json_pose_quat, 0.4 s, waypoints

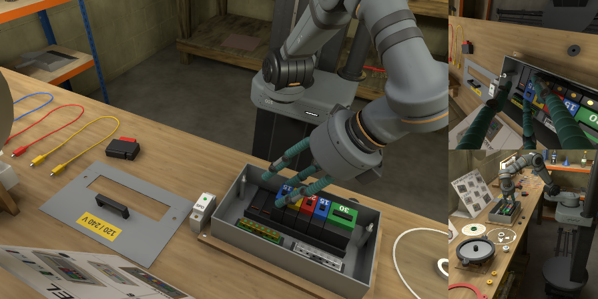R 505 124 939, 0 -51 -86, -86 44 -26, 51. Camera 933 198 1401, -68 -32 -66, -45 89 3
{"arm": {"position": [0.505, 0.124, 0.939], "rotation": [0.133, 0.475, -0.839, 0.231], "gripper": 0.051}}

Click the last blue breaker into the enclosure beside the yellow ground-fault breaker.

{"arm": {"position": [0.505, 0.124, 0.933], "rotation": [0.134, 0.476, -0.839, 0.227], "gripper": 0.041}}
